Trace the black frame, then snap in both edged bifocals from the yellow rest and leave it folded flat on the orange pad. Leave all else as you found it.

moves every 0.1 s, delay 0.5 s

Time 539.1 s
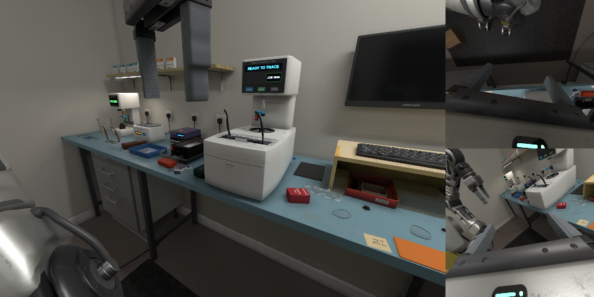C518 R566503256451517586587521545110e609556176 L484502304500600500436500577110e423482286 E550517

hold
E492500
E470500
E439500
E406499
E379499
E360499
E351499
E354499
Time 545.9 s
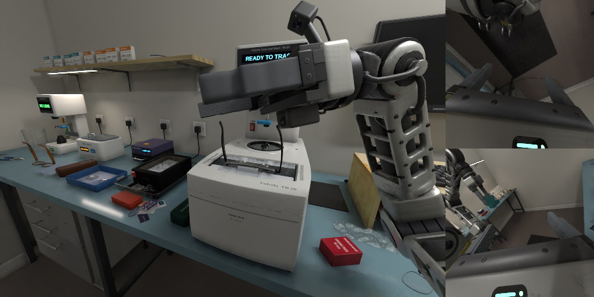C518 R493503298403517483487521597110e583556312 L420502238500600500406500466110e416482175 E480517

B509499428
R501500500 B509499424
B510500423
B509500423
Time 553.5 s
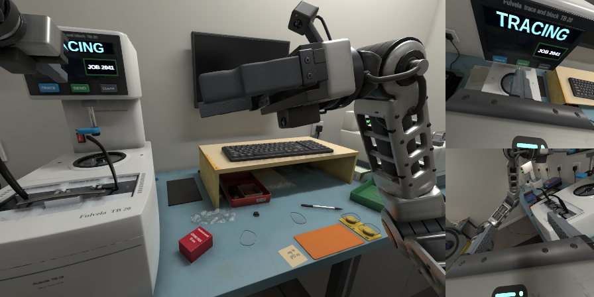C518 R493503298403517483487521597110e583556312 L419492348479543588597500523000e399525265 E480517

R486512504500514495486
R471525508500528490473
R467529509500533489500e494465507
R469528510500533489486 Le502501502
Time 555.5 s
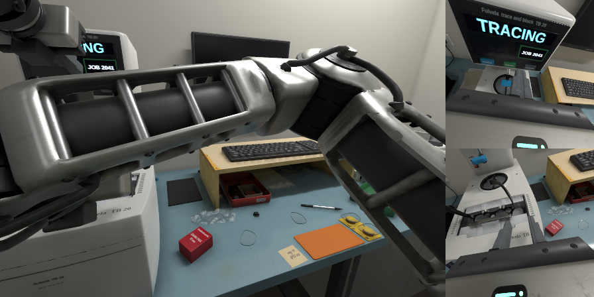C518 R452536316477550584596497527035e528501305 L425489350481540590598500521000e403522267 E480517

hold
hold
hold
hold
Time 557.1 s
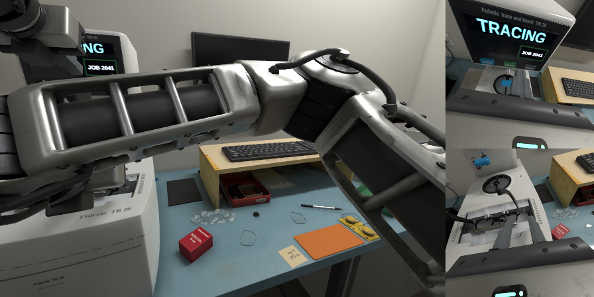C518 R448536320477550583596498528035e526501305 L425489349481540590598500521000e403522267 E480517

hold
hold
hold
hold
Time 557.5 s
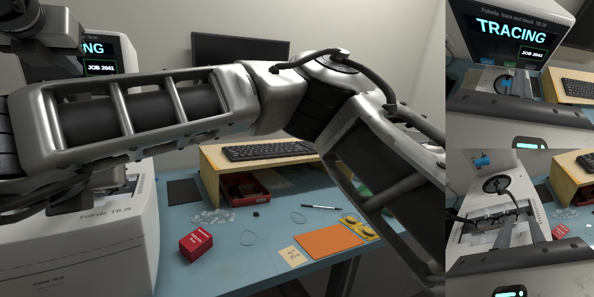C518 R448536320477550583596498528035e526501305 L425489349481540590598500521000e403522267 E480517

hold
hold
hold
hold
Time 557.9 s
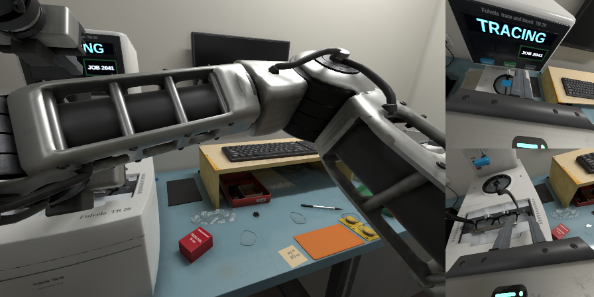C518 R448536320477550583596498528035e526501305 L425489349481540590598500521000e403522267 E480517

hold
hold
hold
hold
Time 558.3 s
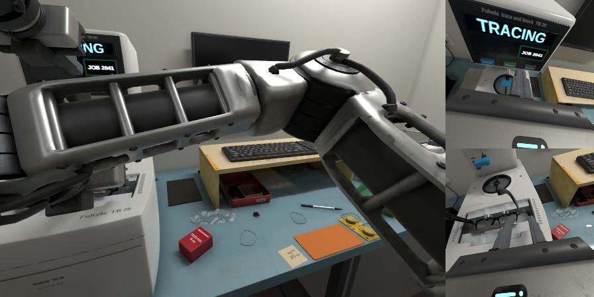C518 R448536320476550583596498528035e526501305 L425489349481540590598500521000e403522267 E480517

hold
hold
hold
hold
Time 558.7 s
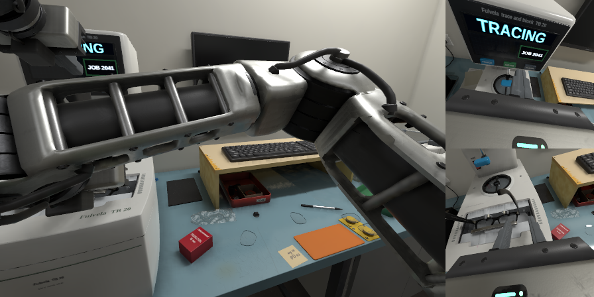C518 R448536320476550583596498529035e526501305 L425489349481540590598500521000e403522267 E480517

hold
hold
hold
hold
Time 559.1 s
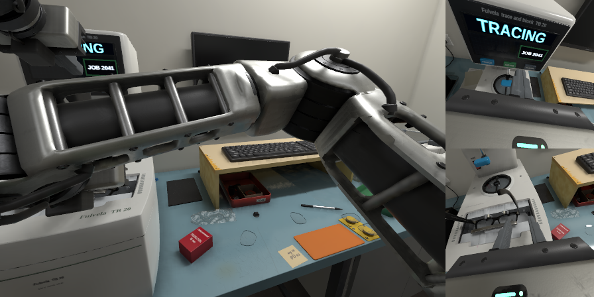C518 R448536320476550583596498529035e526501305 L425489349481540590598500521000e403522267 E480517

hold
hold
hold
hold
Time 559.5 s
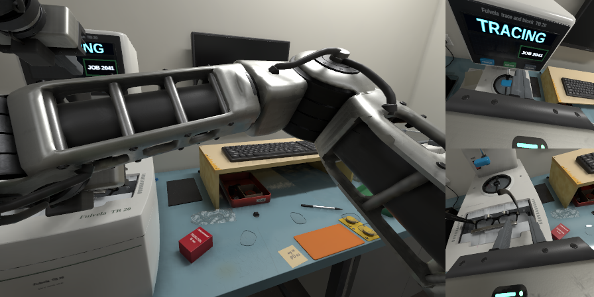C518 R448536320476550583596498528035e526501305 L425489349481540590598500521000e403522267 E480517

hold
hold
hold
hold
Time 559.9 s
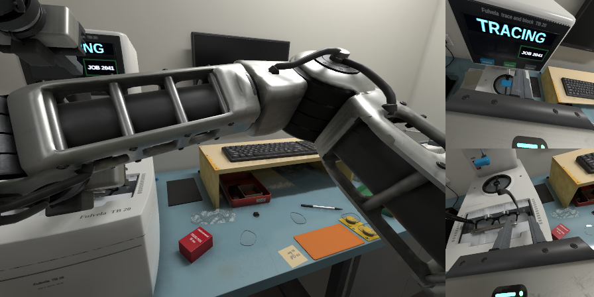C518 R448536320476550583596498528035e526501305 L425489349481540590598500521000e403522267 E480517

hold
hold
hold
hold
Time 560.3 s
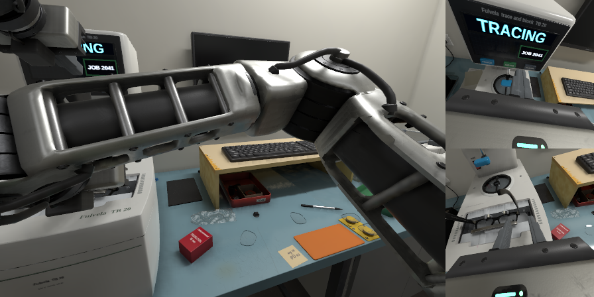C518 R448536320476550583596498528035e526501305 L425489349481540590598500521000e403522267 E480517

hold
hold
hold
hold
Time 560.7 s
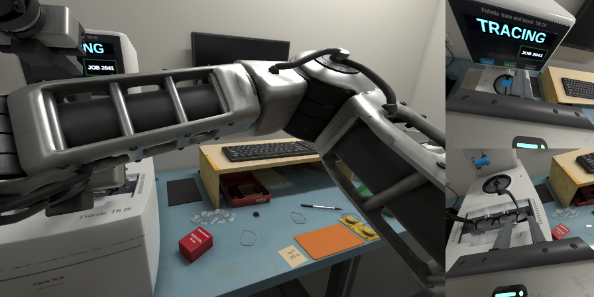C518 R448536320477550583596498528035e526501305 L425489349481540590598500521000e403522267 E480517

hold
hold
hold
hold
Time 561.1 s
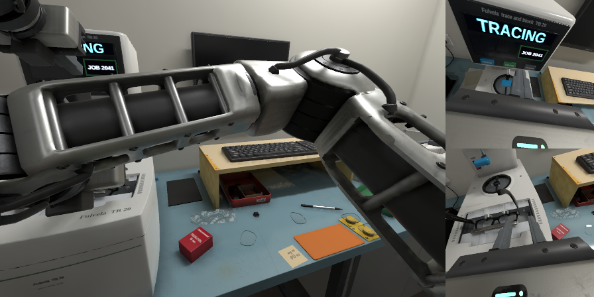C518 R448536320477550583596498528035e526501305 L425489349481540590598500521000e403522267 E480517

hold
hold
hold
hold
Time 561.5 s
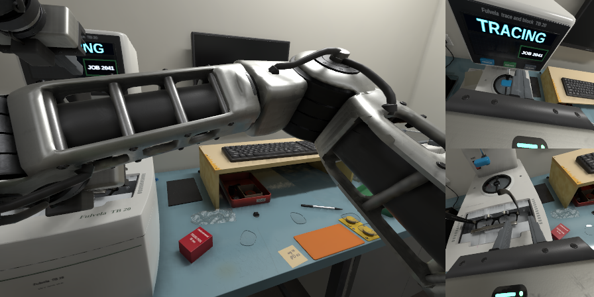C518 R448536320476550583596498528035e526501305 L425489349481540590598500521000e403522267 E480517

hold
hold
hold
hold
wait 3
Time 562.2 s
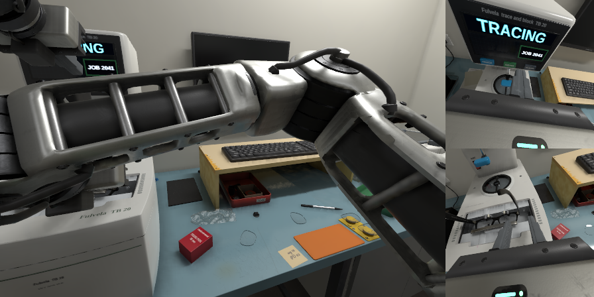C518 R448536320477550583596498528035e526501305 L425489349481540590598500521000e403522267 E480517

hold
hold
hold
hold
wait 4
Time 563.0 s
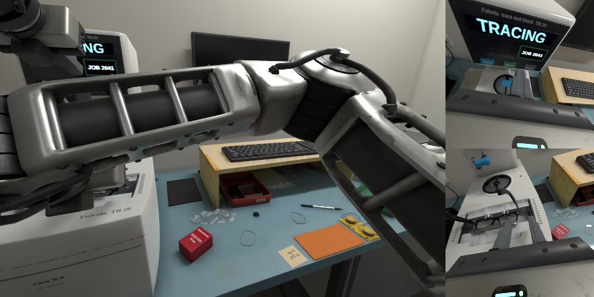C518 R448536320476550583596498528035e526501305 L425489349481540590598500521000e403522267 E480517

hold
hold
hold
hold
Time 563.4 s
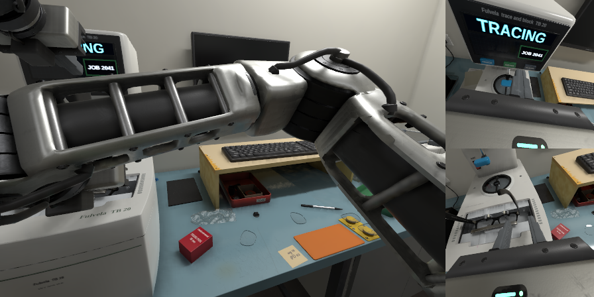C518 R448536320476550583596498528035e526501305 L425489349481540590598500521000e403522267 E480517

hold
hold
hold
hold
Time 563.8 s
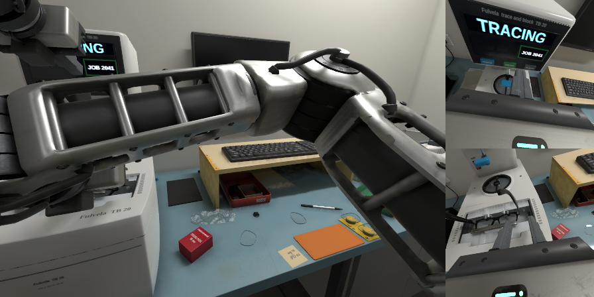C518 R448536320476550583596498528035e526501305 L425489349481540590598500521000e403522267 E480517

hold
hold
hold
hold
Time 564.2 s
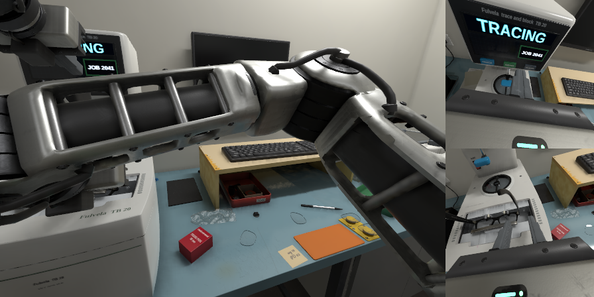C518 R448536320476550583596498529035e526501305 L425489349481540590598500521000e403522267 E480517

hold
hold
hold
hold
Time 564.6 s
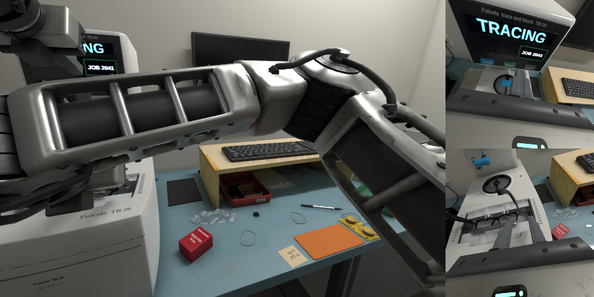C518 R448536320476550583596498528035e526501305 L425489349481540590598500521000e403522267 E480517

hold
hold
hold
hold
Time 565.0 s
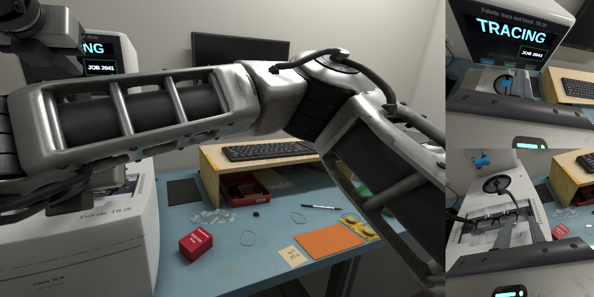C518 R448536320477550583596498528035e526501305 L425489349481540590598500521000e403522267 E480517

hold
hold
hold
hold
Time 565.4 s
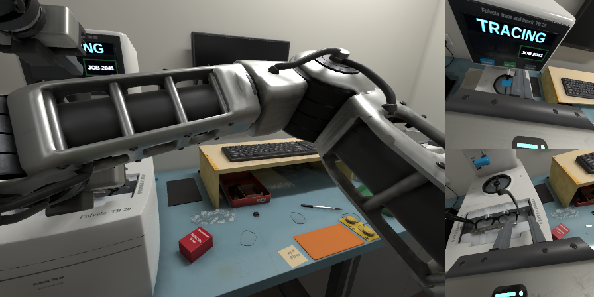C518 R448536320476550583596498528035e526501305 L425489349481540590598500521000e403522267 E480517

hold
hold
hold
hold
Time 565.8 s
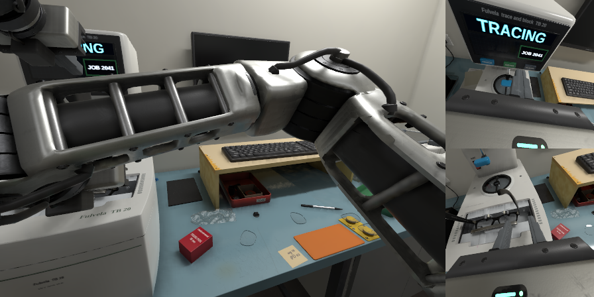C518 R448536320476550583596498528035e526501305 L425489349481540590598500521000e403522267 E480517

hold
hold
hold
hold
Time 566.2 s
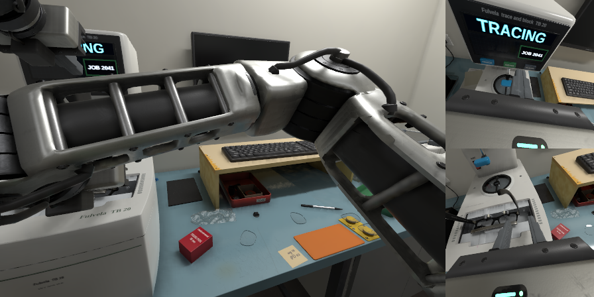C518 R448536320477550583596498528035e526501305 L425489349481540590598500521000e403522267 E480517

hold
hold
hold
hold
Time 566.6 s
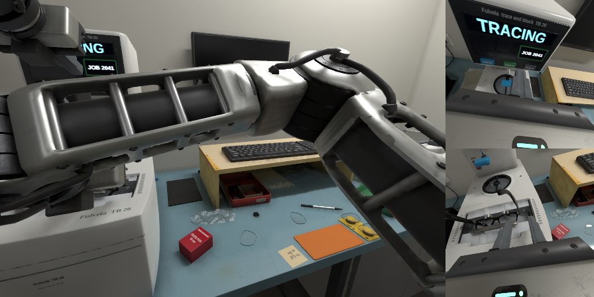C518 R448536320477550583596498528035e526501305 L425489349481540590598500521000e403522267 E480517

hold
hold
hold
hold
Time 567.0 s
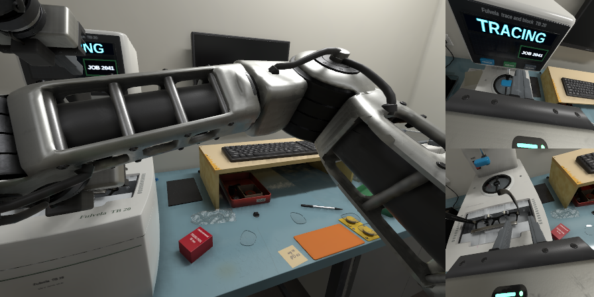C518 R448536320477550583596498528035e526501305 L425489349481540590598500521000e403522267 E480517

hold
hold
hold
hold
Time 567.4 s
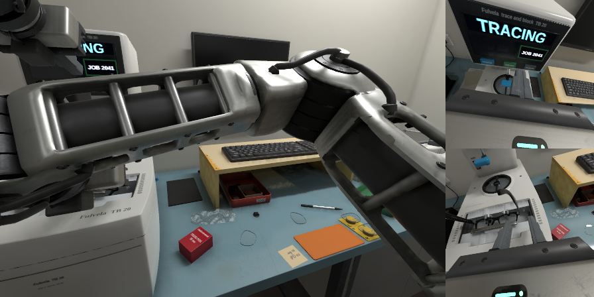C518 R448536320477550583596498528035e526501305 L425489349481540590598500521000e403522267 E480517

hold
hold
hold
hold
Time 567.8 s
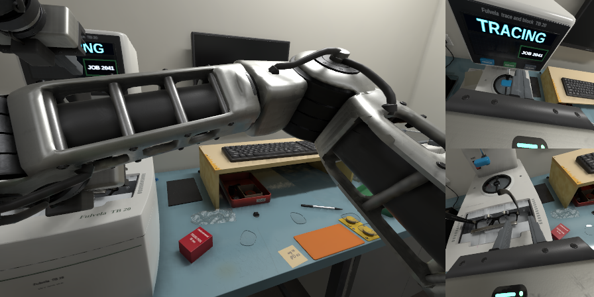C518 R448536320476550583596498528035e526501305 L425489349481540590598500521000e403522267 E480517

hold
hold
hold
hold
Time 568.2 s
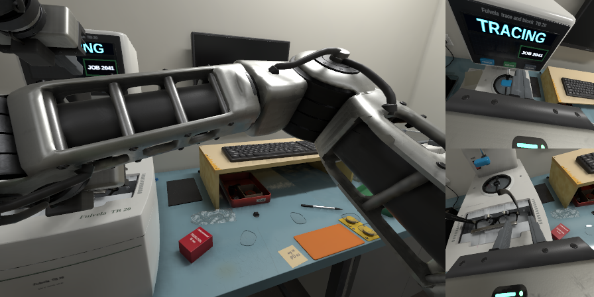C518 R448536320476550583596498528035e526501305 L425489349481540590598500521000e403522267 E480517

hold
hold
hold
hold
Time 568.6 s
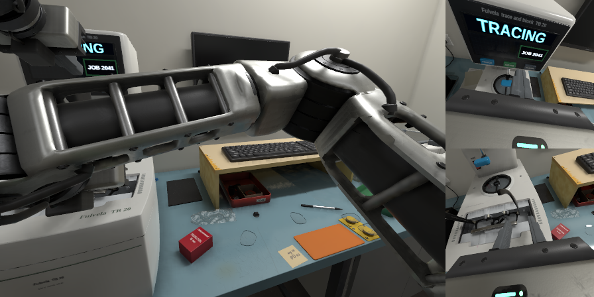C518 R448536320476550583596498528035e526501305 L425489349481540590598500521000e403522267 E480517

hold
hold
hold
hold
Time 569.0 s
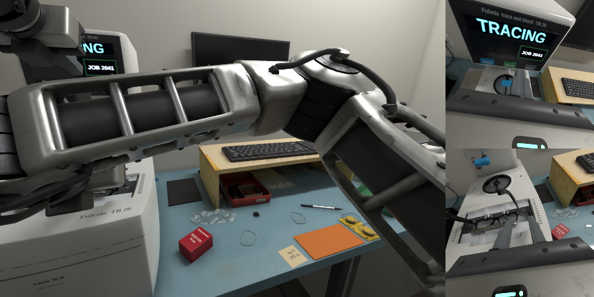C518 R448536320476550583596498529035e526501305 L425489349481540590598500521000e403522267 E480517

hold
hold
hold
hold
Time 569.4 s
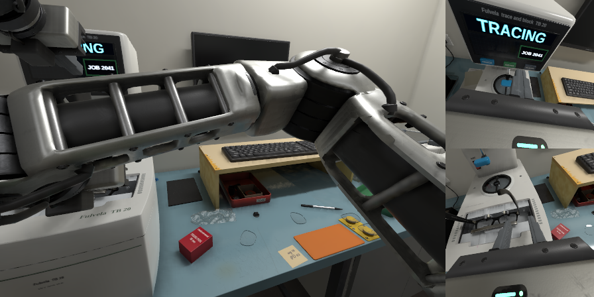C518 R448536320476550583596498529035e526501305 L425489349481540590598500521000e403522267 E480517

hold
hold
hold
hold
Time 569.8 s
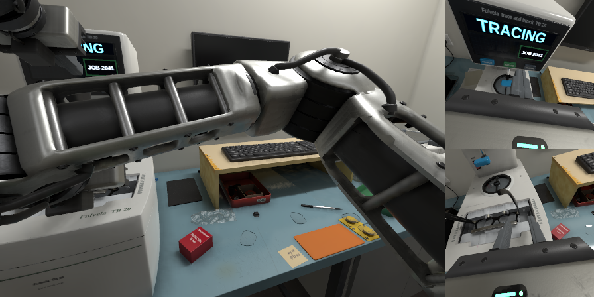C518 R448536320476550583596498529035e526501305 L425489349481540590598500521000e403522267 E480517

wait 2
L506498516
L512497531
L511498532
L505498523
L499499515
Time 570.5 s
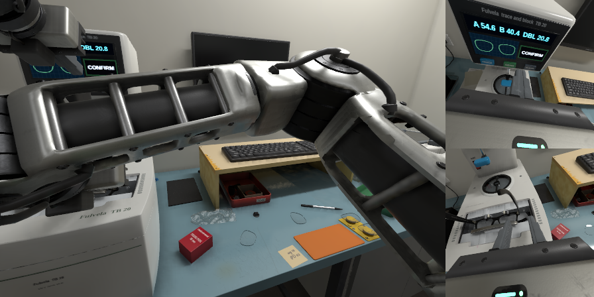C518 R448536320477550583596498528035e526501305 L425489349481540590598500521000e403522267 E480517

L497499511
L498500507
L499500501
L496501489
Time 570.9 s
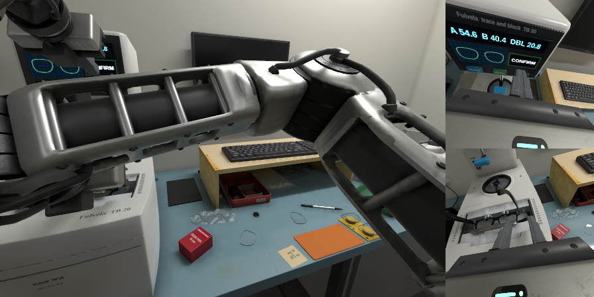C518 R448536320477550583596498528035e526501304 L428488359481541589598500521000e410519271 E480517

R500500501 L494502474
L492502465
L493503467
L496502480
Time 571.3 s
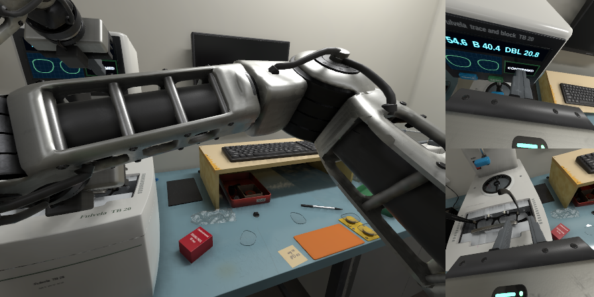C518 R448536320477550583596498528035e526501305 L428488364481541589598500521000e413518272 E480517

hold
hold
hold
L481506484497509500510e482512489
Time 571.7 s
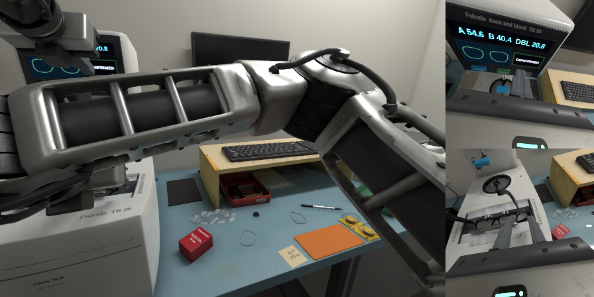C518 R448536320476550583596498529035e527501305 L426489355481540590598500521000e406521269 E480517

L462511467496517500520e464524476
L451512459496520500500
L454513459495520500510
L460516460495520500500
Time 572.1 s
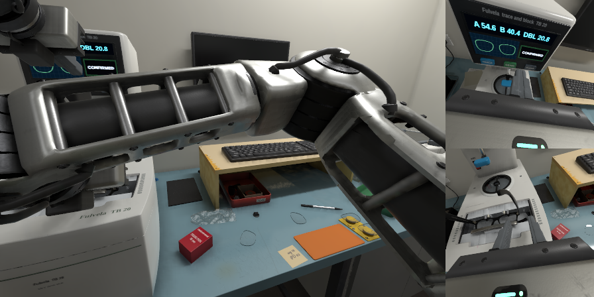C518 R448536320476550583596498528035e526501305 L425489349481540590598500521000e403522267 E480517

L466521460495520499509
L476530459495521497500
L487538459496522494509
L496544460496522492500
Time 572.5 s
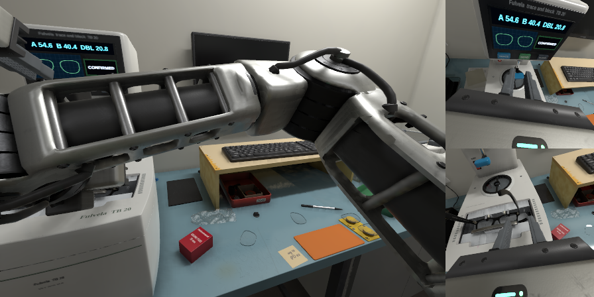C518 R448536320476550583596497529035e527501305 L412493338499544590600501501020e391530259 E480517

L503547463496521492500e493539474
L511543473496515495500
L517537486497509497500
L523530497
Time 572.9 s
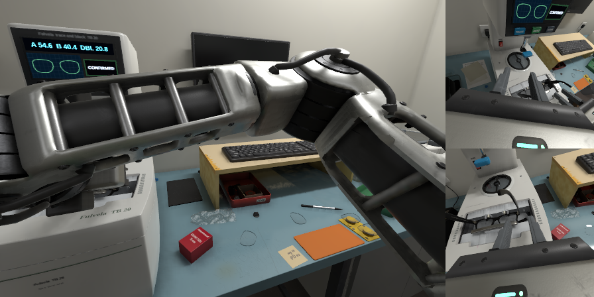C518 R448536320476550583596498529035e527501305 L397502321526550582596498471039e380540244 E480517

L526527503499501499503
L527525506
L525523506
L516515504
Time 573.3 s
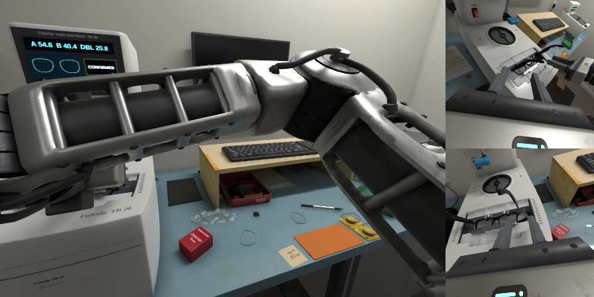C518 R448536320476550583596498529035e527501305 L398521306553550569583487446048e376555232 E480517

hold
hold
hold
hold
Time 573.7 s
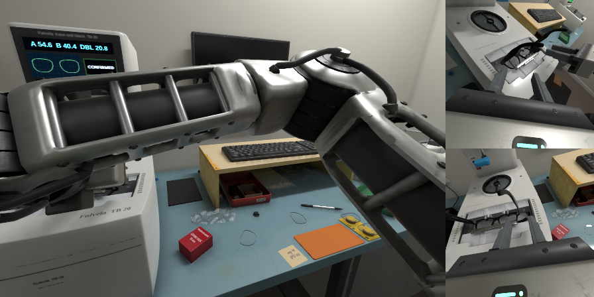C518 R448536320476550583596498528035e527501305 L408533306556550566581485443051e377565228 E480517

R496500513500501500497 L508507509
R491500525500501500495 L515513517
R490501529 L515513518
R492500525 L511509513
R495500518 L508506509
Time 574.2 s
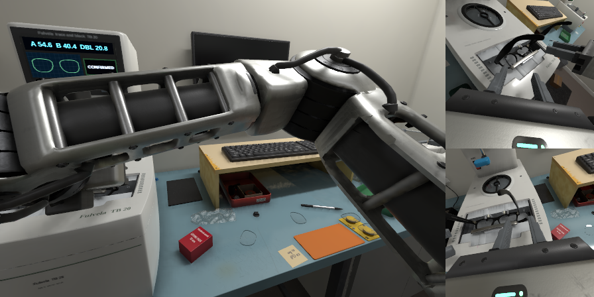C518 R448536320477550583596498528035e526501305 L412536307556550566581485443051e378567227 E480517

R496500511 L506505506
R498500505 L503503503
hold
hold
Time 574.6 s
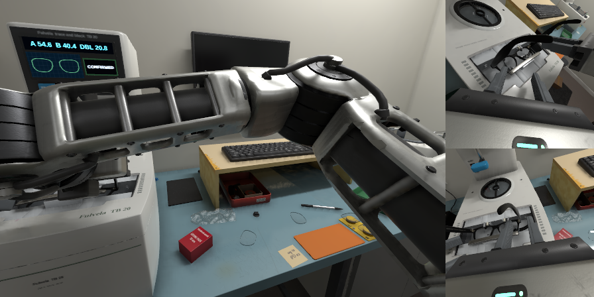C518 R445536329477550583596497527030e526503305 L417541312556550566581484443051e380569230 E480517

R500499500500500501485
hold
R500500500
hold
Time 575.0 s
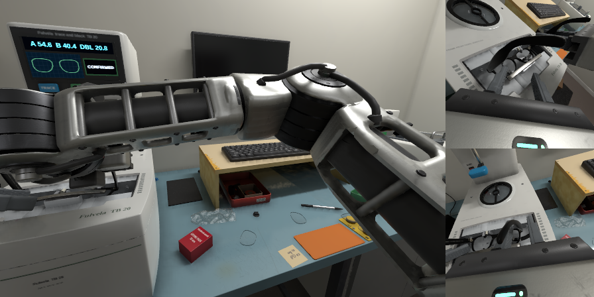C518 R444536334477550583596497528030e526505307 L419543315556550566581485443051e381570232 E480517

R500500500500500500485
L501500498
R500500500 L501500496
L501500495
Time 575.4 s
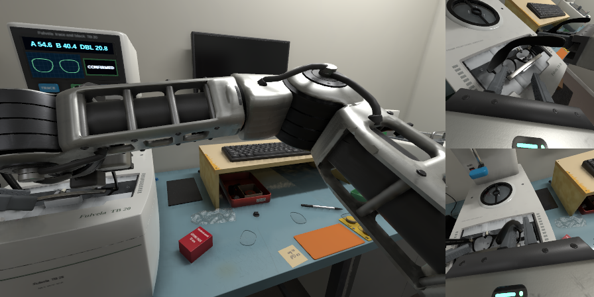C518 R444536334477550583596498528015e526505307 L419543315556550566581485443051e381570232 E480517

L502500494
L503500493
L503500493
hold
